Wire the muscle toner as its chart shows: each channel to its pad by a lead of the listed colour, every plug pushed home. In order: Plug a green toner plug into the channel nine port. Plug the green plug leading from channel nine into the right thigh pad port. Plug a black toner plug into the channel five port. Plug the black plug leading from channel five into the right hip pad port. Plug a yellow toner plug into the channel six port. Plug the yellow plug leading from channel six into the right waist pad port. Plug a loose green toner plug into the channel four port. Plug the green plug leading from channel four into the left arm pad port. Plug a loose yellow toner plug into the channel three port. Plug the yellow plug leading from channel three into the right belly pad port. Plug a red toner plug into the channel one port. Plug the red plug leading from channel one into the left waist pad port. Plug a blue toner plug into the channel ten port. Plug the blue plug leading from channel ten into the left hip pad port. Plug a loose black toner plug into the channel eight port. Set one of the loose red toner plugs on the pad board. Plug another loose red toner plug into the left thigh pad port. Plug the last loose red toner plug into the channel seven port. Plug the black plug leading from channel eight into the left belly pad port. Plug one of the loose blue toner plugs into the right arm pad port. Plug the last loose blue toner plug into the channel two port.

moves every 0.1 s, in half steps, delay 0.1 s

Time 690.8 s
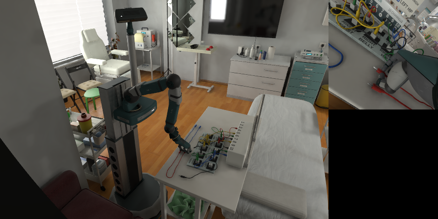C530 R531765553503600508589501454001t518534606i519557608m507544569e510625556

R506522510t500501499i501498499
R501516503i500499500m500500501
R497510501503502499500t500498501i499501501
R497508501509512496500t500497501i499502500
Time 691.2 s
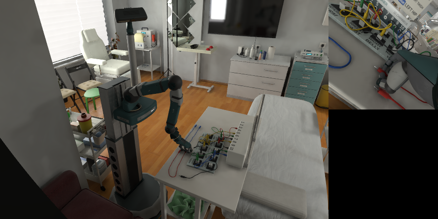C530 R532768555504600508590500456000t518535605i519557608m507544568e511628557

R498508499517526491500
R497506498523536484500
R496506500528542479500t500499501
R497506501528544475500i500501502
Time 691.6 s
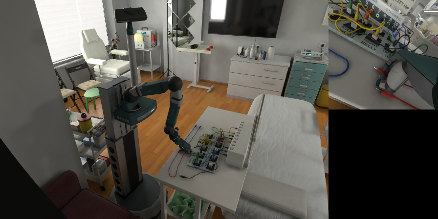C530 R532768555516597519579499439003t518533605i518558607m507544569e512632555

R497508501530544471500t500499502
R497508501529542466500t500501501i500499500m500500505
R497510501528538463500t500503500i500497499m500500503
R498510499525532464500t500504499i500496498m500500498
